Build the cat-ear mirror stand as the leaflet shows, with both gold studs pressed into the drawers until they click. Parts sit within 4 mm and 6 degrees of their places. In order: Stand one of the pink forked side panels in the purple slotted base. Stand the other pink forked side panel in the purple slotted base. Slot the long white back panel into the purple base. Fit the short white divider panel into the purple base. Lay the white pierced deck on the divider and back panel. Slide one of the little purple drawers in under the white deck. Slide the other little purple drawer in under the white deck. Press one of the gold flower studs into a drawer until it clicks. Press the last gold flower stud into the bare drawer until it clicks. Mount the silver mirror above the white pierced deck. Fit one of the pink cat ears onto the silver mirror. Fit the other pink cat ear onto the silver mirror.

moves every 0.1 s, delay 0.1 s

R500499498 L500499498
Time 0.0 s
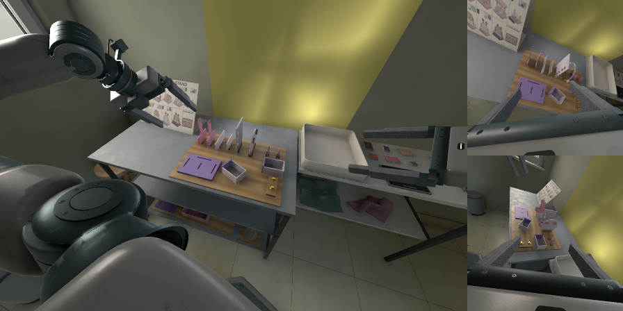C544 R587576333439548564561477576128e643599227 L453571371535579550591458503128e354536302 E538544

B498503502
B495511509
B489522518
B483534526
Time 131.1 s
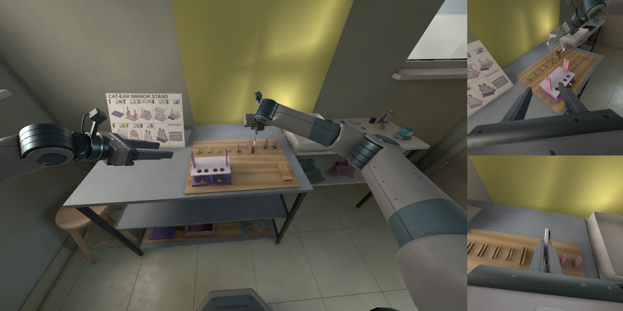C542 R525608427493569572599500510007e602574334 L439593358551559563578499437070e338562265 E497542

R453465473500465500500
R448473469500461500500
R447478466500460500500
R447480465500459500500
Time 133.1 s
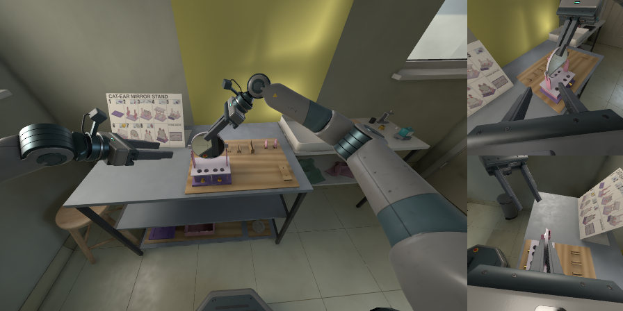C542 R473593377429571495494500600007e591572339 L439593358551559563578499437070e338562265 E497542

hold
hold
hold
R502499500
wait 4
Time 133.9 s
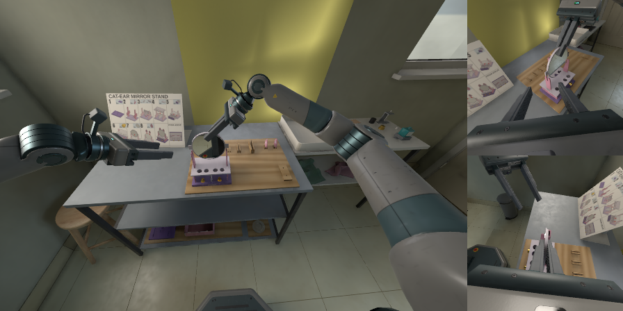C542 R474594377429571495494500600007e591572339 L439593358551559563578499437070e338562265 E497542

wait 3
R501498498
R501499498501499500500
R501500497
R501503498
R501505498
R501506499
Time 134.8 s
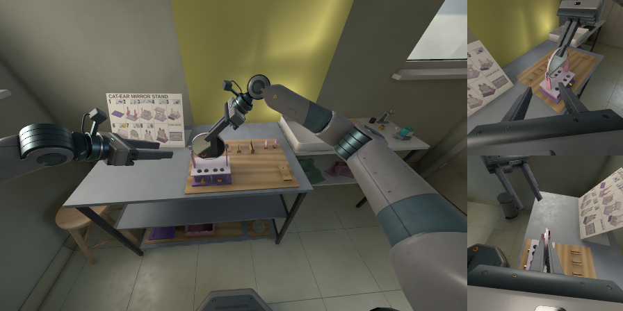C542 R474594377430571495493500600007e591573339 L439593358551559563578499437070e338562265 E497542

R501505499
R501505499
R501505499
R501505499
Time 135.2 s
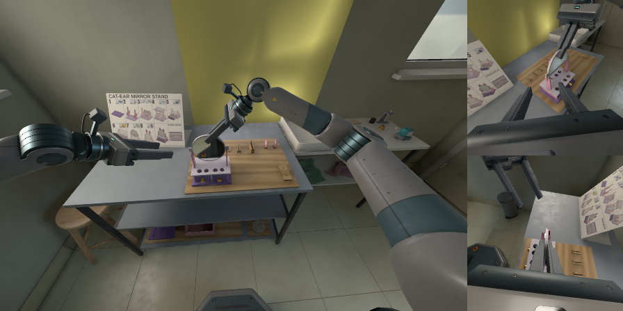C542 R474597377430571495493500600007e591574339 L439593358551559563578499437070e338562265 E497542

R501506499
R501506499
R501506499
R501505499
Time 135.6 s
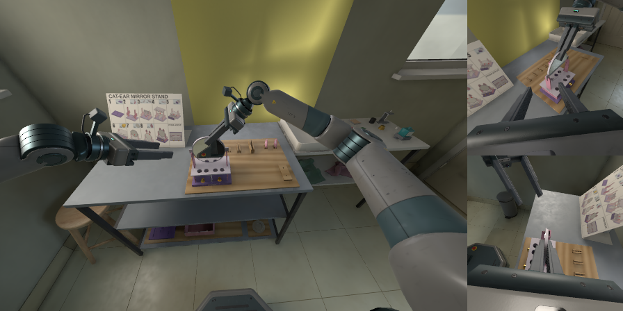C542 R474599377430571495493500600007e591576338 L439593358551559563578499437070e338562265 E497542

R501505499
R501506499
R501506499
R501506499
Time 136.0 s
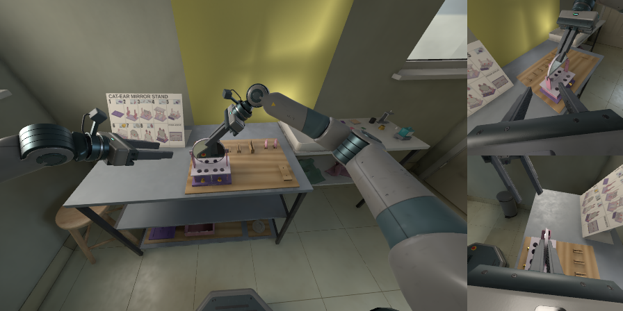C542 R474601377430571495493500600007e591577338 L439593358551559563578499437070e338562265 E497542

R501504499
hold
hold
hold
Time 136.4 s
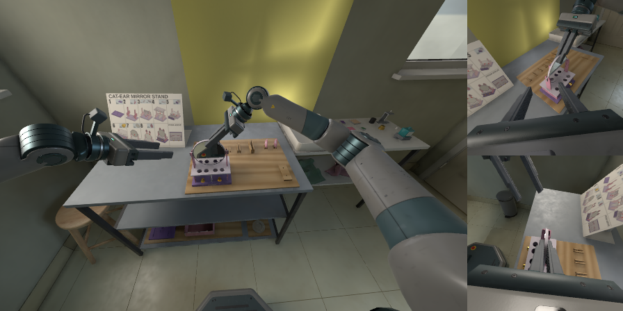C542 R474602377430571495493500600007e591578338 L439593358551559563578499437070e338562265 E497542

R501500499500500500519
hold
hold
hold
hold
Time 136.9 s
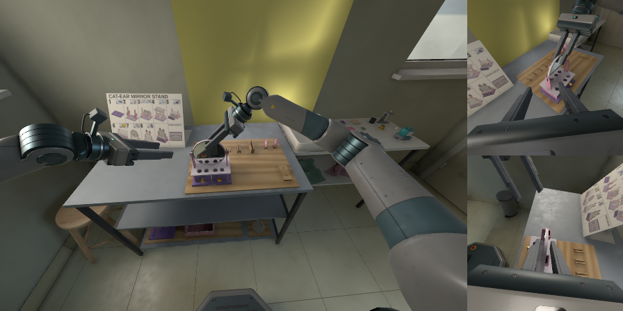C542 R474603377430571495493500600026e591578338 L439593358551559563578499437070e338562265 E497542

hold
R506488499
R513477500
R523463503500502500500
R532460508500506500497
R541475518500516500500
